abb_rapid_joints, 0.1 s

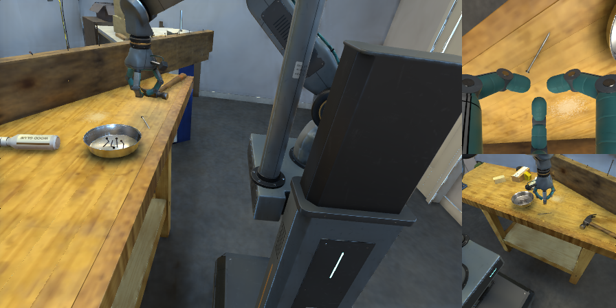R joints -73 42 78 -19 71 -66, 231 556 1000, 0 0 -100, -49 87 0, 22, tips 0 -20 132, 16 9 132, -16 10 132. Torso joints 541. Camera -622 308 1339, 85 -6 -52, 0 -99 12
MoveAbsJ [-72.7,41.8,77.5,-19.4,71.1,-66.4], vmax, fine, tool0;
g_MoveTo 22.1;
Set_thumb [0.0,-19.5,132.4];
Set_index [16.2,9.3,132.4];
Set_middle [-16.3,9.7,132.2];
Set_torso [541.3];

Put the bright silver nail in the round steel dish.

MoveAbsJ [-72.8,44.5,81.3,-16.8,63.2,-63.7], vmax, fine, tool0;
g_MoveTo 22.0;
Set_thumb [0.0,-19.2,133.2];
Set_index [16.0,9.3,132.7];
Set_middle [-16.1,9.6,132.5];
